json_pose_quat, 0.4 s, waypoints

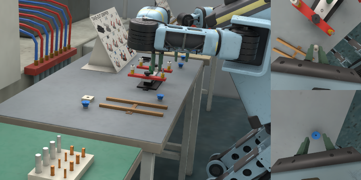R 370 -444 48, 0 1 -100, -94 -35 0, 46. L 399 41 124, -1 0 -100, -91 -41 0, 17. Base. Camera 68 1643 581, 24 -92 -32, -96 -27 6
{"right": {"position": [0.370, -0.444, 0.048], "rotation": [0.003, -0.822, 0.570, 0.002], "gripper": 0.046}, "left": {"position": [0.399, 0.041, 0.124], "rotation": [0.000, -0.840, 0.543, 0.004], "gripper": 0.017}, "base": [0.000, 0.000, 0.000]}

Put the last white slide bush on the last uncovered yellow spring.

{"right": {"position": [0.370, -0.445, 0.048], "rotation": [0.002, -0.822, 0.570, 0.002]}, "left": {"position": [0.407, -0.012, 0.132], "rotation": [-0.001, -0.840, 0.543, 0.001], "gripper": 0.010}}
